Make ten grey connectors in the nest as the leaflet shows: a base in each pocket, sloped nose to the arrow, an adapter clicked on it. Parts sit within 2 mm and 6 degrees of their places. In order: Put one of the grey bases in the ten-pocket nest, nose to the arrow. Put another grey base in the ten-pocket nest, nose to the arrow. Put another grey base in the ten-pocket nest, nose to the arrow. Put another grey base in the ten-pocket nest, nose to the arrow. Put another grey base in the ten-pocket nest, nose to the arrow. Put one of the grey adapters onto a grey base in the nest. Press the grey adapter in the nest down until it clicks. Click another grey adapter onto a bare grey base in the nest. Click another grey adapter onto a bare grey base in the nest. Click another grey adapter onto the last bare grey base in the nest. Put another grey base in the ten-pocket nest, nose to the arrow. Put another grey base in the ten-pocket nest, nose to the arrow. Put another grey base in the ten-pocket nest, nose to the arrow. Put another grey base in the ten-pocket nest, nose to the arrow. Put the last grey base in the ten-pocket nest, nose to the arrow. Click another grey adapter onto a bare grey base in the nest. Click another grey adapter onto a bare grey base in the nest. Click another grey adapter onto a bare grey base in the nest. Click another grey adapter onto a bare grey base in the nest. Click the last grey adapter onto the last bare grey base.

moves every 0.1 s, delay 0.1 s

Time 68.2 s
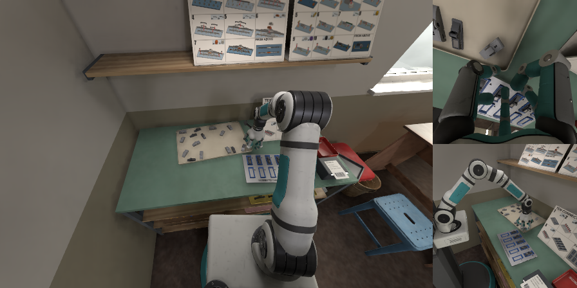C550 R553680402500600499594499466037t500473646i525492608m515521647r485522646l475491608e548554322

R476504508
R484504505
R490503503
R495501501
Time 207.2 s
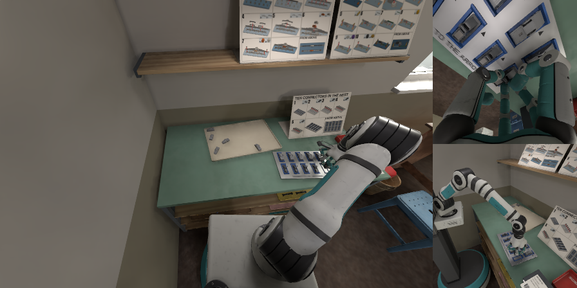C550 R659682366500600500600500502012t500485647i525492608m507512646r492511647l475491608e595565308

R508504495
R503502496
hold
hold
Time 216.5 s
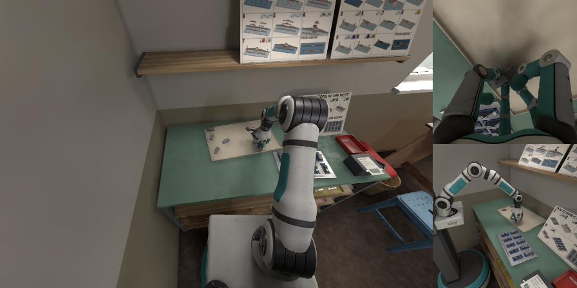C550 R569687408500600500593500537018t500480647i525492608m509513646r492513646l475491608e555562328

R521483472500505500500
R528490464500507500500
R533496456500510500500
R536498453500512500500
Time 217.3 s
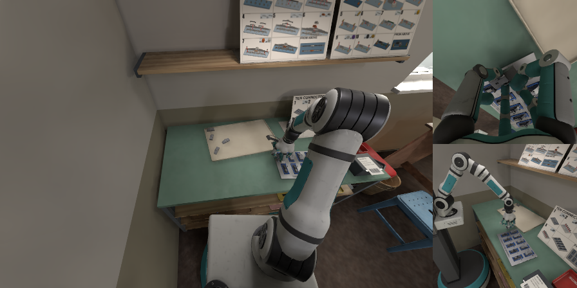C550 R593680376500600500599500511018t500480647i525492608m509513646r492513646l475491608e563547310

R519502474500506499500
R515503479499505499500
R510503485
R507503490500501500500
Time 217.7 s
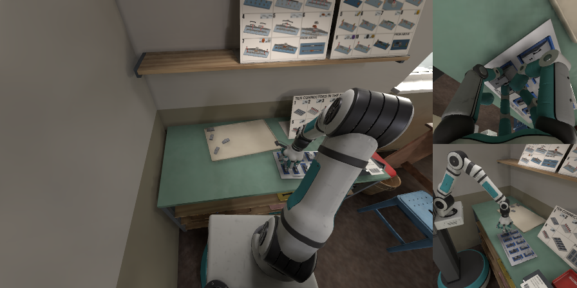C550 R601681366500600500600500502018t500480647i525492608m509513646r492513646l475491608e567545305

hold
hold
hold
hold
hold
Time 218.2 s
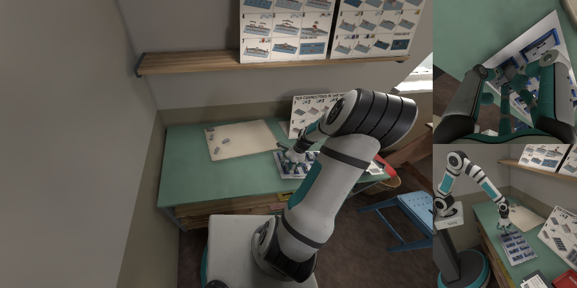C550 R602682364500600500600500502018t500480647i525492608m509513646r492513646l475491608e568545304

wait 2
R500500499498500502500
R501501499496499505500
R502501500496499505500
R502501500498500504500
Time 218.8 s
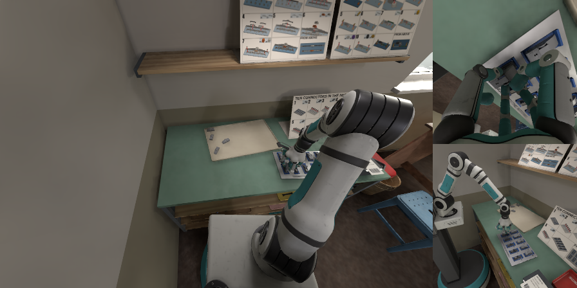C550 R602683364496600496600504503018t500480647i525492608m509513646r492513646l475491608e569546305

R501502499
R500505498
R499506499
R500505499
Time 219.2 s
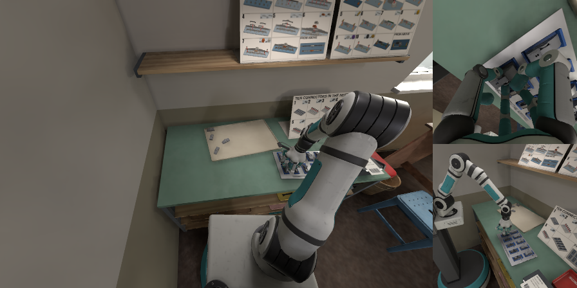C550 R602684364493600495600507502018t500480647i525492608m509513646r492513646l475491608e570548307

R500503499
hold
hold
hold
R500503499
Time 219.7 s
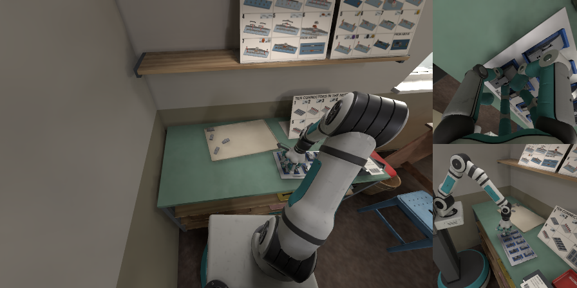C550 R602686364493600495600507502018t500480647i525492608m509513646r492513646l475491608e571548308

R500507499
R500508500
R500507500
R500505499
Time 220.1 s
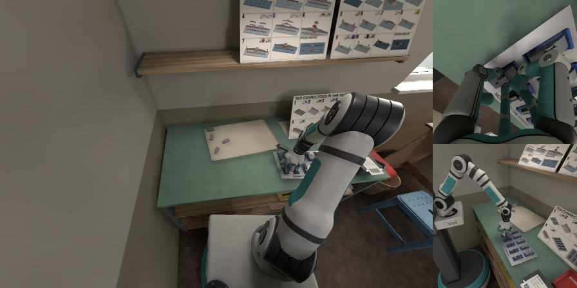C550 R602689364493600495600507502018t500480647i525492608m508512646r492513646l475491608e572550309

R500504499
R500502499
R500500499t500504498m502502502r497501501
Rt500505497m504503503r496502502
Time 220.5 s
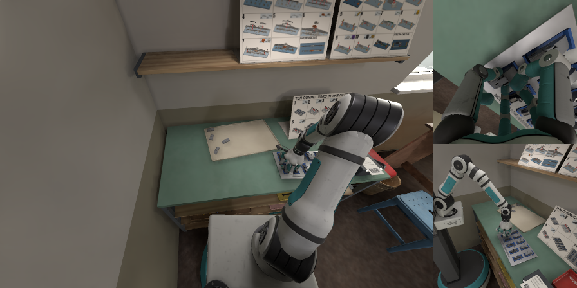C550 R602689365493600495600507502017t500480647i525492608m508512646r492512646l475491608e572550310

Rt500507497m505503503r495502502
Rt500509496m505501502
Rt500509496m505500501r498498499
Rt500509496m505499501r501496498
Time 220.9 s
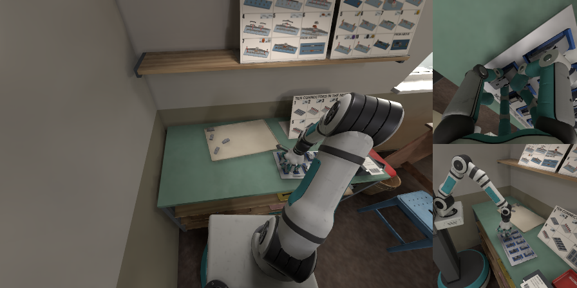C550 R602689364493600495600507502021t500482647i525492608m510515648r488516648l475491608e572550310

hold
Rt500490500m504506500r497504500
Rt500486499m505507500r494508500
Rt500489497m505507499
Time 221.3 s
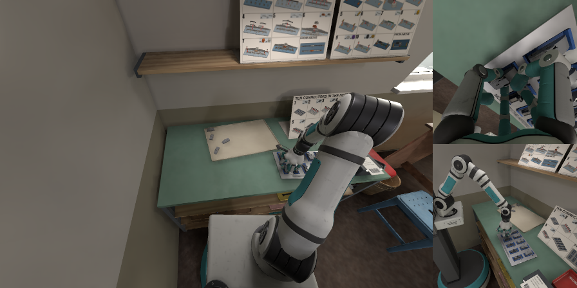C550 R602689364493600495600507502025t500478646i525492608m511516647r487517648l475491608e572550310

Rt500493499m506508500r497504501
Rt500501501m504505501r501500500
Rt500503502m501501501
Rm499498500r501499499
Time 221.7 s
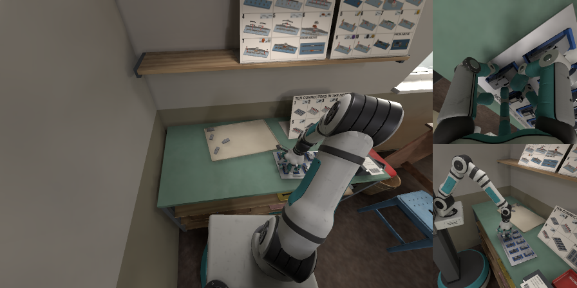C550 R602689364493600495600507502042t500470646i525492608m516524647r484522648l475491608e572550310

Rt500503501
Rr500500499
Rm500499500
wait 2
R500489499
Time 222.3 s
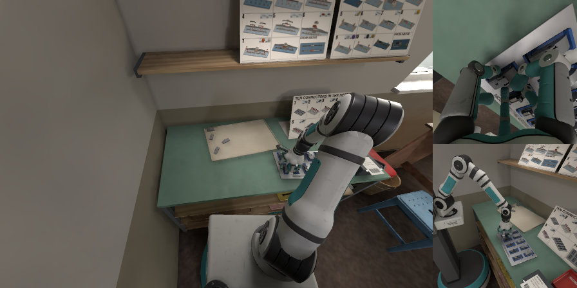C550 R602689364493600495600507502037t500474647i525492608m515521647r484521647l475491608e572550310

R499480500
R491477504
R481482510500501500500
R470488517500502499500
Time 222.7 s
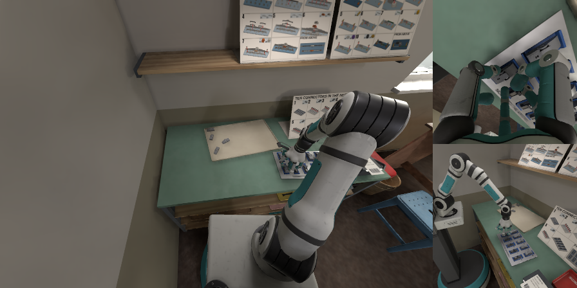C550 R601683365493600495600507502037t500474647i525492608m515521647r484521647l475491608e569547307

R461494522500502499500
R454497526500503499500
R450498529501504499500
R448499530501504499500
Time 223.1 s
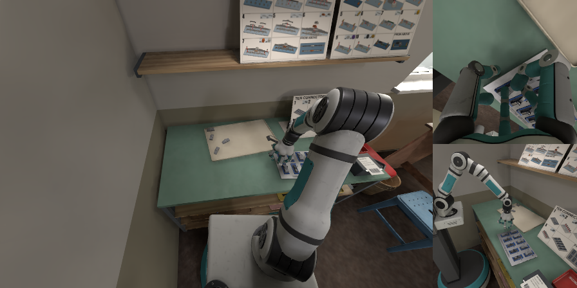C550 R585680374495600495600505499037t500474647i525492608m515521647r484521647l475491608e562546309

R448499530501503500500
R448499529501503500500
R448499529501504500500
R448499529501504500500
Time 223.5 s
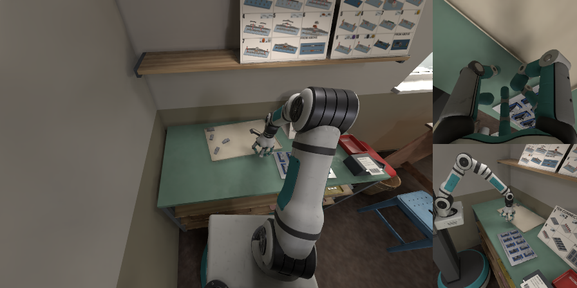C550 R563680387497600496600503493037t500474647i525492608m515521647r484521647l475491608e552549315

R449500530501504499500
R449500530501504499500
R449499529502504500500
R449498529502504500500
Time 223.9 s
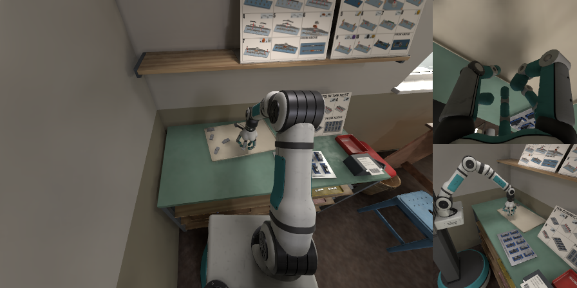C550 R540680401498600497599501487037t500474647i525492608m515521647r484521647l475491608e542554322

R449499529501503500500
R449500530501503499500
R450500530501504499500
R452499528501503500500
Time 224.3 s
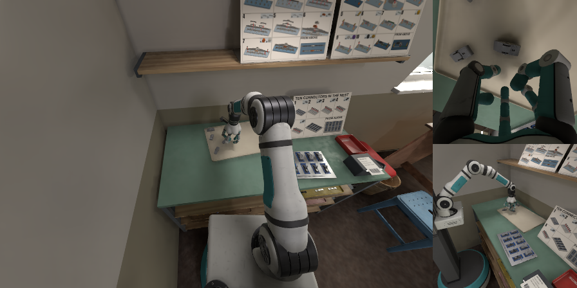C550 R518680414500600498598500482037t500474647i525492608m515521647r484521647l475491608e532563329

R456500525501503500500
R462500522
R467502518501501500500
R474503515
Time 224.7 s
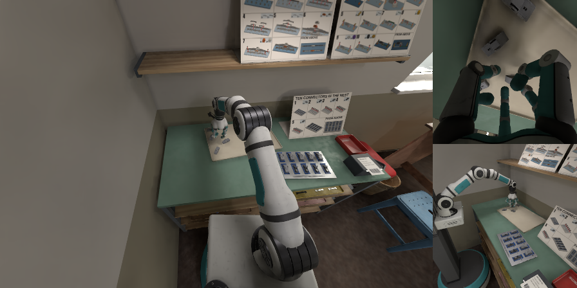C550 R499680425501600499597499478037t500474647i525492608m515521647r484521647l475491608e523576335

R480504511501500501500
R487503508
R491502505
hold
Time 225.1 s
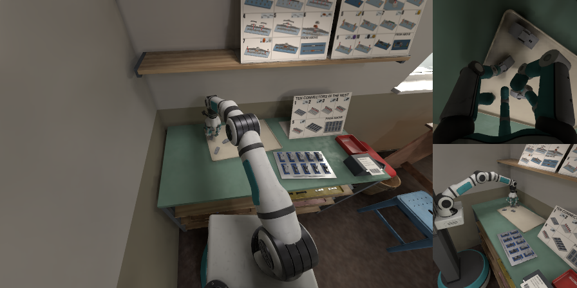C550 R489682430500600499597500477037t500474647i525492608m515521647r484521647l475491608e518586338

hold
hold
R501499499
hold
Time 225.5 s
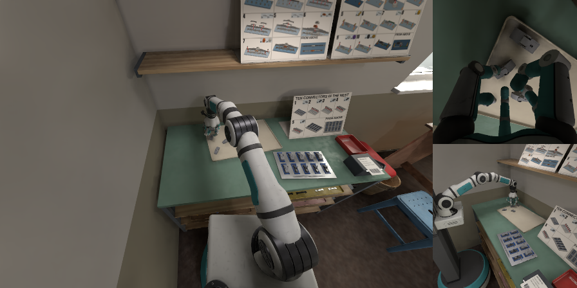C550 R488682431500600500597500477037t500474647i525492608m515521647r484521647l475491608e518587339

R501504499
R501511498500501500500
R502516498
R501515499
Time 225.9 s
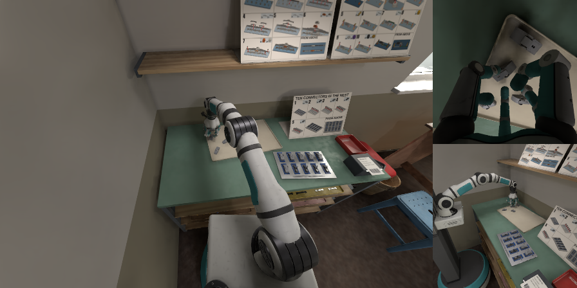C550 R488686431500600499597500477037t500474647i525492608m515521647r484521647l475491608e518589339

R501512499
R501508499
R501504499
hold
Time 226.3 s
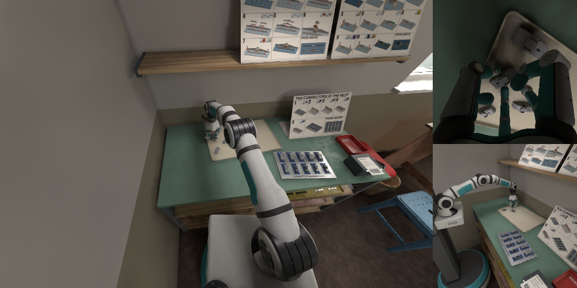C550 R488691431500600500597500476037t500474647i525492608m515521647r484521647l475491608e517592340

hold
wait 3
R502498498
hold
hold
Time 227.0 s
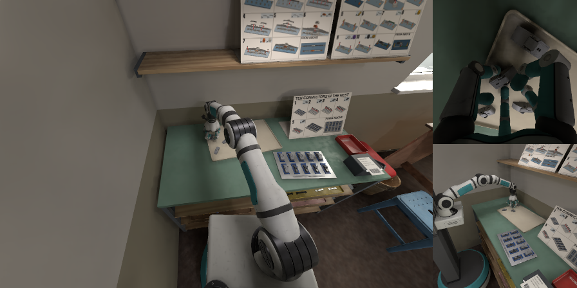C550 R488691431500600500597500476037t500474647i525492608m515521647r484521647l475491608e517591340

hold
Rt500508500m495493500r505493500
hold
Rm495493500r506493500
hold
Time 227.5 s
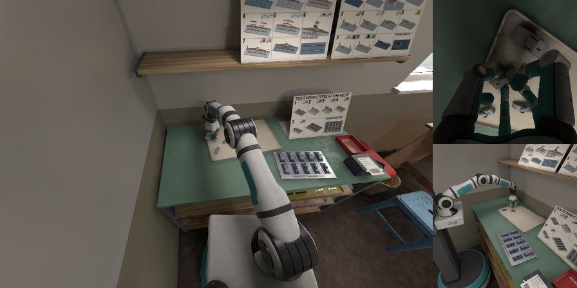C550 R488691431500600500597500476027t500479647i525492608m513517647r487517647l475491608e517591340

Rt500502499m497495499r504495499
Rt500504498m496494498r504493497
Rt500505497m495492496r504491496
Rt500507496m495492495r504491495
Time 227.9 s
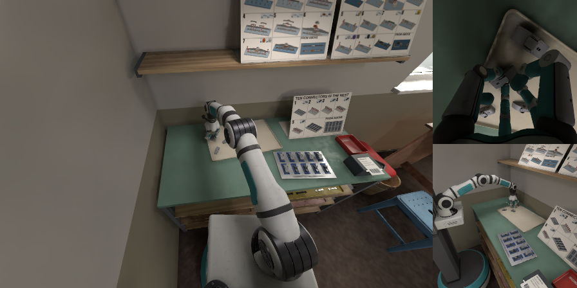C550 R488691431500600500597500476020t500480647i525492608m510514648r491514648l475491608e517591340

Rt500509495r504491495
Rt500511494m496493495r504492494
hold
hold
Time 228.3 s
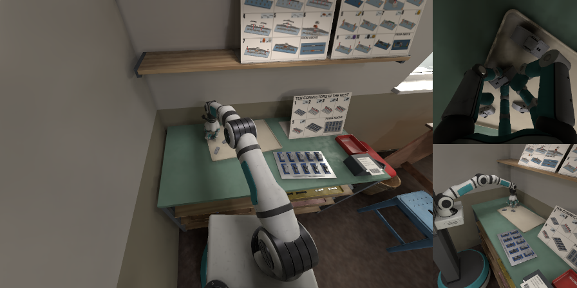C550 R488691431500600500597500476018t500480647i525492608m509512646r491512646l475491608e517591340

R501488499
R502479499
R509474495
R519477489500499500500
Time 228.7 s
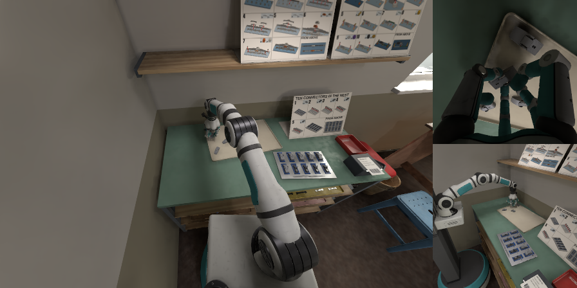C550 R489686431500600500597500477018t500480647i525492608m509513646r491513646l475491608e518589339

R531482484500498500500
R541490478500498500500
R549495474500498500500
R552496472500497500500
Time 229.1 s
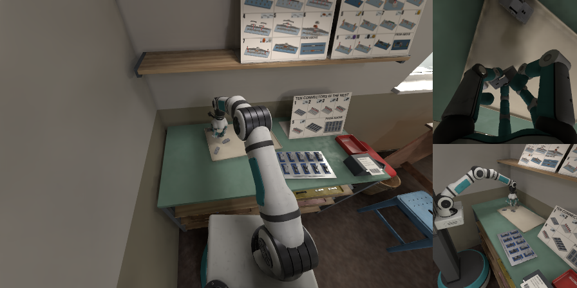C550 R503680423500600500598500479018t500480647i525492608m509513646r491513646l475491608e524574335

R554498472499496500500
R554499471499496500500
R554499471500497500500
R554498471500497499500
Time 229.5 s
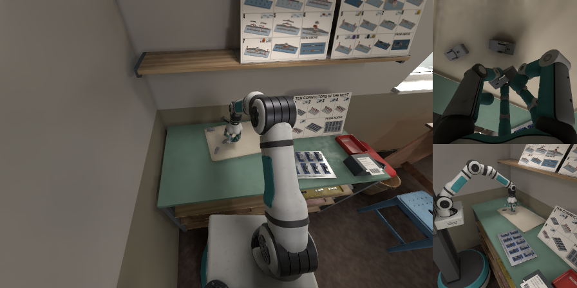C550 R526680411499600500599501484018t500480647i525492608m509513646r491513646l475491608e534562328

R555499471499497499500
R554499472499496500500
R554499472500496500500
R554499471500497499500
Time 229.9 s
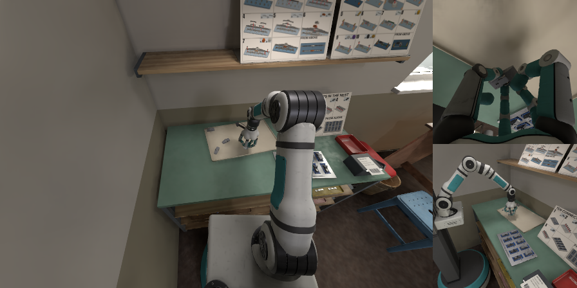C550 R549680400499600500599501490018t500480647i525492608m509513646r491513646l475491608e544554321

R554499471499497499500
R554499472499497500500
R554499472500497500500
R554499471500497499500
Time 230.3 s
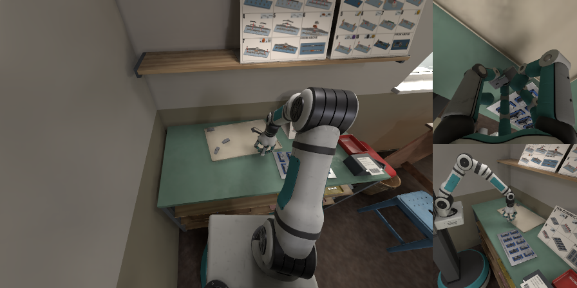C550 R572680388499600500600501494018t500480647i525492608m508513646r491513646l475491608e554549315

R554499471500496499500
R553499472500496500500
R550500473499497500500
R547500475499498499500
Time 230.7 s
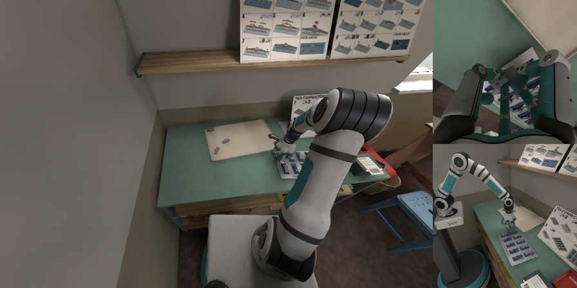C550 R592679378499600500600501499018t500480647i525492608m508513646r491513646l475491608e564547309

R541501478
R535502481500499499500
R528503485
R522503488
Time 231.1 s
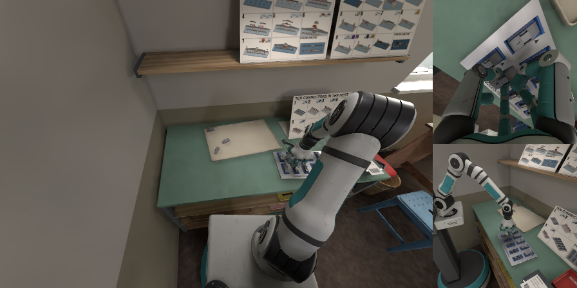C550 R612680367500600500600500502018t500480647i525492608m508513646r491513646l475491608e571547306

R515503492
R509502494
R504501497
hold
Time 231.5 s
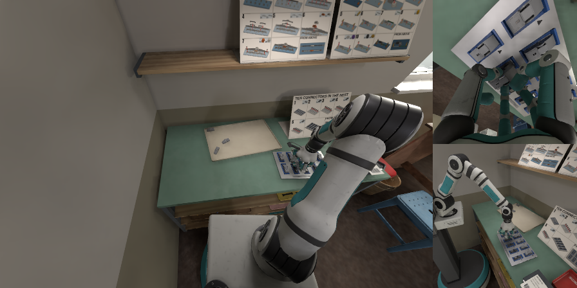C550 R617682364500600500600500502018t500480647i525492608m508513646r491513646l475491608e575548305

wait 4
R499499499
hold
hold
hold
R500501499500499503500
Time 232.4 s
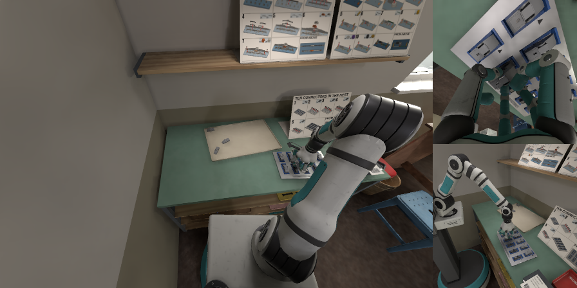C550 R617682364501600500600499502018t500480647i525492608m508513646r491513646l475491608e575548305

R501502499500499506500
R501504499500499505500
R500506499
R499506499
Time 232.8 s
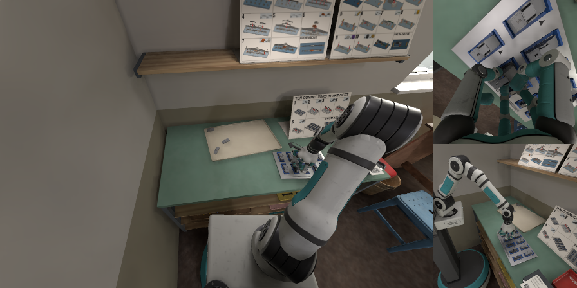C550 R618684364495600499600505503018t500480647i525492608m508513646r491513646l475491608e577550306

R499505499
R500503499
hold
hold
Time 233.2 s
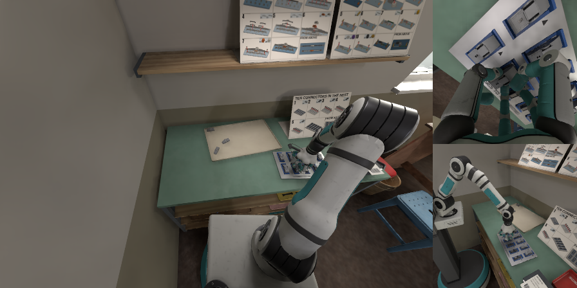C550 R618686364495600499600505503018t500480647i525492608m508513646r491513646l475491608e578551307

R499499499
hold
R499503499
R500507499
R500509499
R500507500
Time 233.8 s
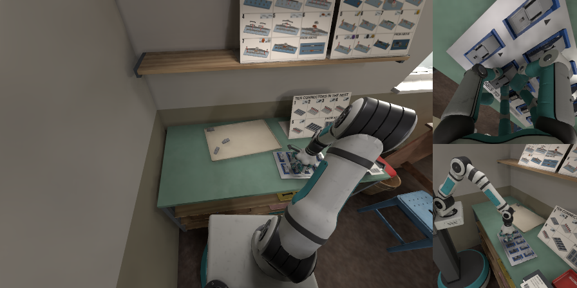C550 R618688364495600499600505503018t500480647i525492608m508513646r491513646l475491608e578552308

R499505499
R499504499
R499502499
R499500499t500502500m502501502r499501502
Rt500504500m504502503r499502503
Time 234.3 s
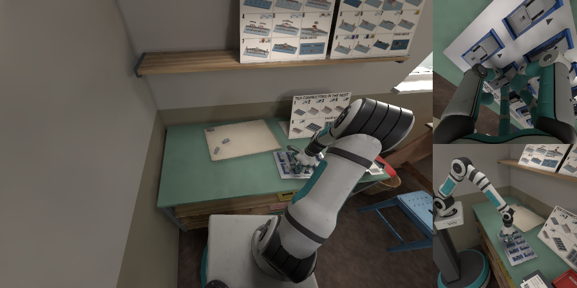C550 R618689365495600500600505503017t500480646i525492608m508512645r491512645l475491608e579553309

Rt500506500m505502503
Rt500508499m505500502r499500502
R500501499t500509497m505499501r499499501
Rt500496499m508505501r495506501
